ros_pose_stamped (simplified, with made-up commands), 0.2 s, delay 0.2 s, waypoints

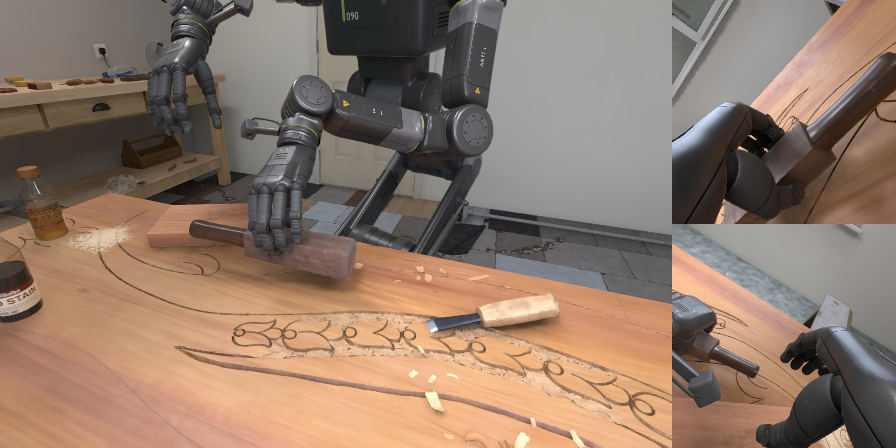R 545 7 230, -1 27 -96, 89 44 12, 72, tips 15 3 124, 21 90 125, 4 91 125, -12 91 122, -28 92 108. L 560 203 87, 13 23 -96, -92 -33 -20, 37, tips 14 -21 124, 20 -73 125, 4 -73 125, -12 -74 122, -28 -68 109. Camera 846 568 339, -67 -60 -44, -66 75 0
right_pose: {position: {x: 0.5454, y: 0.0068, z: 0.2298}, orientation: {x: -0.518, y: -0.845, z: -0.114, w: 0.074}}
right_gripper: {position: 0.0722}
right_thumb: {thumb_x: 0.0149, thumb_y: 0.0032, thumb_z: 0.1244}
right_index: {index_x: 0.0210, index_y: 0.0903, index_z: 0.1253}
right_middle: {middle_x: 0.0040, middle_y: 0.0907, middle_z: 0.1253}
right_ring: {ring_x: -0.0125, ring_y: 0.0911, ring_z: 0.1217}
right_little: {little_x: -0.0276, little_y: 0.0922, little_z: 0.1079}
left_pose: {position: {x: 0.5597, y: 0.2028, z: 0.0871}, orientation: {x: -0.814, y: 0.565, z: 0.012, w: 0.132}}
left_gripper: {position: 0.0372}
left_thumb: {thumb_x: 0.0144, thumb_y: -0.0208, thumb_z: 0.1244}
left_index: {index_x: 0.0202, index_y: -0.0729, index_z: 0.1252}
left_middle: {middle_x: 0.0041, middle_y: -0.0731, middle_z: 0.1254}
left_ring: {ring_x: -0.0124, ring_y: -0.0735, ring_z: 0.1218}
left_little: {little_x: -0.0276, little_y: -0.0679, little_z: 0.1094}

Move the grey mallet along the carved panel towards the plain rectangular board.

right_pose: {position: {x: 0.5458, y: 0.0066, z: 0.2298}, orientation: {x: -0.519, y: -0.844, z: -0.114, w: 0.072}}
right_gripper: {position: 0.0728}
right_thumb: {thumb_x: 0.0150, thumb_y: 0.0029, thumb_z: 0.1244}
right_index: {index_x: 0.0210, index_y: 0.0909, index_z: 0.1251}
right_middle: {middle_x: 0.0040, middle_y: 0.0908, middle_z: 0.1254}
right_ring: {ring_x: -0.0125, ring_y: 0.0909, ring_z: 0.1217}
right_little: {little_x: -0.0272, little_y: 0.0929, little_z: 0.1080}
left_pose: {position: {x: 0.5598, y: 0.2027, z: 0.0771}, orientation: {x: -0.812, y: 0.568, z: 0.012, w: 0.133}}
left_gripper: {position: 0.0227}
left_thumb: {thumb_x: 0.0149, thumb_y: -0.0598, thumb_z: 0.1095}
left_index: {index_x: 0.0204, index_y: -0.0502, index_z: 0.1190}
left_middle: {middle_x: 0.0048, middle_y: -0.0611, middle_z: 0.1220}
left_ring: {ring_x: -0.0120, ring_y: -0.0671, ring_z: 0.1200}
left_little: {little_x: -0.0274, little_y: -0.0680, little_z: 0.1094}
